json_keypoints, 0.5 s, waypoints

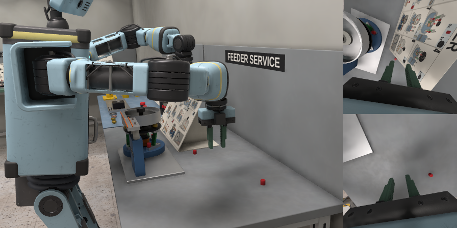R 473 -231 132, -2 1 -100, 100 -8 -2, 31. L 482 116 244, -1 0 -100, 99 15 -1, 31. Base. Camera 101 -1165 494, 23 94 -24, 97 -25 -6
{"right": {"points": [475.3, -232.0, 252.2, 447.9, -229.4, 132.6, 498.6, -233.3, 131.7]}, "left": {"points": [482.8, 115.6, 364.0, 507.3, 119.2, 243.9, 457.0, 111.8, 244.2]}, "base": [0.0, 0.0, 0.000]}

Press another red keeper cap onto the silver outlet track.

{"right": {"points": [599.0, -310.3, 170.3, 572.1, -307.5, 50.7, 622.6, -312.9, 50.0]}, "left": {"points": [483.1, 115.7, 364.8, 507.7, 119.3, 244.7, 457.4, 111.8, 244.9]}}
